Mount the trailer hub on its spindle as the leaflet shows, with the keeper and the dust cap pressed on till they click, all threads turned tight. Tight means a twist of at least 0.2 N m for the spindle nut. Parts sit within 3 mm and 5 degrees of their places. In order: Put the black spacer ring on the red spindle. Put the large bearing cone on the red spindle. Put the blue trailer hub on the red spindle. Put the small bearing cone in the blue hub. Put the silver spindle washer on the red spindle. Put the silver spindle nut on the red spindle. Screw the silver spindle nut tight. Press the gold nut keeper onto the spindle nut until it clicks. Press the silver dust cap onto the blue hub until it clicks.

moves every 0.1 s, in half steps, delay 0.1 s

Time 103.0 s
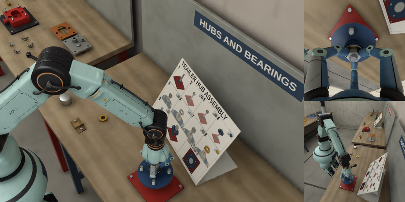C549 R499782416500600500566500425022t500479632i515511632m484509632e430666421

R494498498502616500500
R494498498502618500500t500517489i478482478m526490479
R494498500500612500500
R494498500500602500500
R494500502500590500500
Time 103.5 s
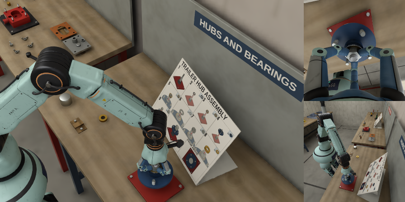C549 R498782415500600500466500406022t500478632i516510633m485509632e430666421

R496500502500576500500
R498500502500564500500
R498500500500554500500t500518487i475484476m523489479
R500500500500544500500
R500500500500538500500
